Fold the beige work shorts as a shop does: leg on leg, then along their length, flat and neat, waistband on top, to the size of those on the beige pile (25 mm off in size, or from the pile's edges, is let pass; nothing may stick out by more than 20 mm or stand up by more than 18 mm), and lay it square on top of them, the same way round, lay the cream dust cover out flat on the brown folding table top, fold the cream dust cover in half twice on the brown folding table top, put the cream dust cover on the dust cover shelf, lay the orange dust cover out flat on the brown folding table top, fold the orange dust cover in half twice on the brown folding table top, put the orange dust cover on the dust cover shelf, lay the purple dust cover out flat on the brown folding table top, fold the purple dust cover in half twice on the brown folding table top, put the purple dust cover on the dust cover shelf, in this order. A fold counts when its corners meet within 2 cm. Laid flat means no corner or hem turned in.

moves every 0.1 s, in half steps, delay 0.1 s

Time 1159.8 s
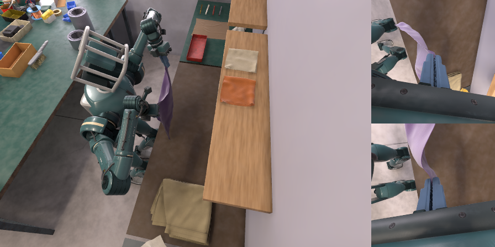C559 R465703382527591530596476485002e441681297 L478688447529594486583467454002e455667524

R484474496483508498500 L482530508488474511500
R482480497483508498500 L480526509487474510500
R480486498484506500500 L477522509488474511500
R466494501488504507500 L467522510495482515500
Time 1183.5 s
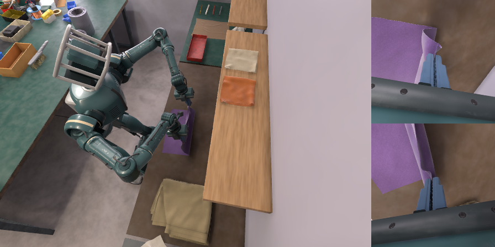C559 R500756374532595495594467487002e444700312 L509758438531595496594469487002e466687509

hold
hold
hold
hold
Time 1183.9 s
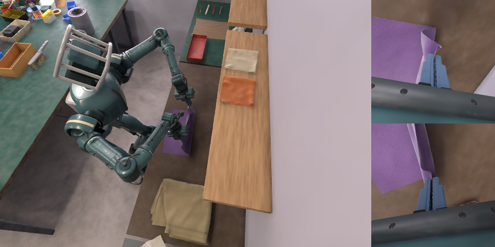C559 R500756375532594495594467487002e444700312 L509758438531595496594469487002e466687509

hold
hold
R491500501499500498500 L491500501499500498500
R480502502500500496500 L480500502500500496500
R469504502499500494500 L471502503499500494500
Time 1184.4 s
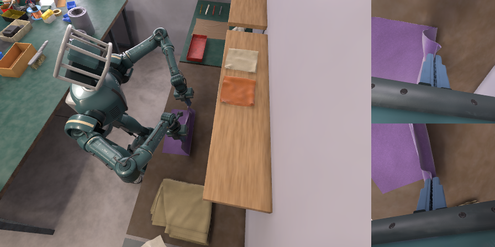C559 R498756375534594495593466487002e443700311 L507758439533594496594467487002e465687510

R463508503499500494500 L465506504498500492500
R461512504498500492500 L462510506499500491500
R461516504499500491500 L462514506499500491500
R463520503500500493500 L465520504498500492500
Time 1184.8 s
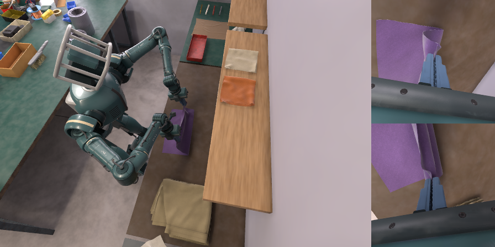C559 R490759375540592494591460487002e441702308 L499760439539592495591461487002e464688513

R465526504500500496500 L467524503499500494500
R468530505498500497500 L470528504500500496500
R471532505499500494500 L472530504500500496500e503506498
R471534505 L474532503500500496500
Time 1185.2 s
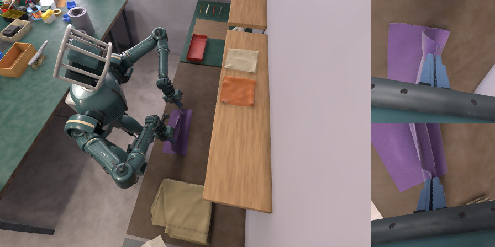C559 R483765376544590494589456488002e440705307 L492766440543590494589457488002e464690514

R472534504500500496500 L476532502500500496500
R479532503e503510501 L479532503500500496500
R483528503498500497500 L483530503
R488522503 L488522503499500498500
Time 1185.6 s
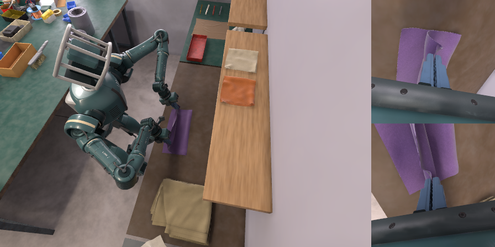C559 R478772377546588493588453488002e441708308 L487772441545589494588454488002e466693513

R489516502 L491516501
R494508501 L496508500
L498502501
hold
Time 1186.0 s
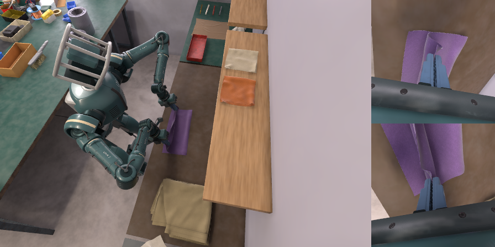C559 R476774377546588493588453488002e441709308 L486774441546589494588454488002e466695513

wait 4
R502498499
hold
R500500500
hold
hold
R496502500 L496502500
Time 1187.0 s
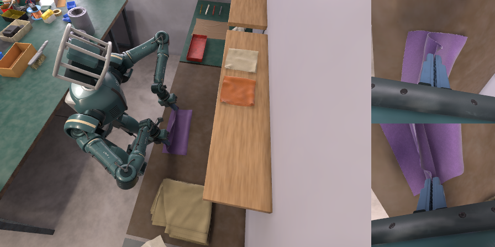C559 R477774377546588493587453488002e441709308 L486774441546589494588454488002e466695513

R492502502 L489504502
R489504502501502502500 L483506503501500502500
R486508504502502503500 L480508502502500503500
R483512503502500503500 L480512502500500504500
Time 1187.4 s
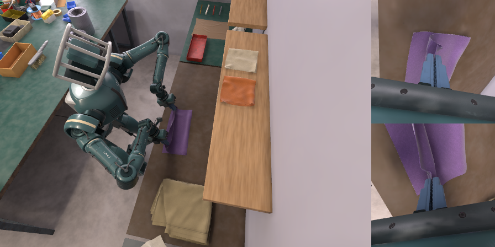C559 R474775378545589493588454487002e441710308 L483776441545589494588455488002e467695512

R483514503500500504500 L480514502500500504500
R488518503500500504500 L483516503500500504500
R492520502 L489518502
R496520500501500502500 L497518502
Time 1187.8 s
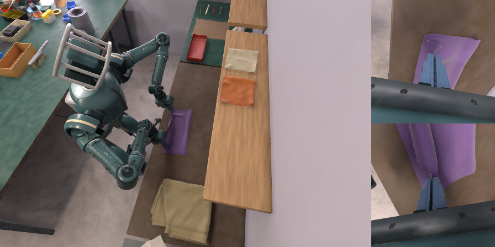C559 R471778378543590494589457487002e441712308 L480779442542590494590457488002e467698512

R500518500 L503516501
R503512498 L504510500
R504508500 L503506498
L503504498
